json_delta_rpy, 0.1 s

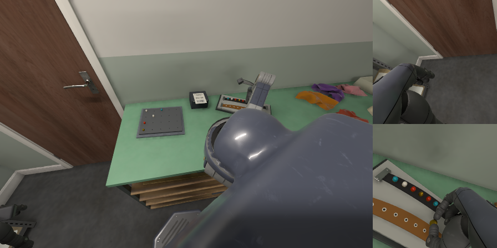R 203 -810 93, 0 0 -100, 33 -94 0, 2, tips 18 34 106, 18 58 107, 7 45 63, -11 43 56, -22 42 51. L 441 219 150, 0 0 -100, -100 0 0, 96, tips 15 12 123, 21 -106 124, 4 -106 125, -13 -107 122, -28 -104 102. Base. Head -50 48. Camera 83 -61 598, 43 -51 -75, -76 -65 0

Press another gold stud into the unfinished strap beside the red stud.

{"right": {"position": {"x": -4.7, "y": -4.1, "z": -12.8}, "grip": 0.00}}
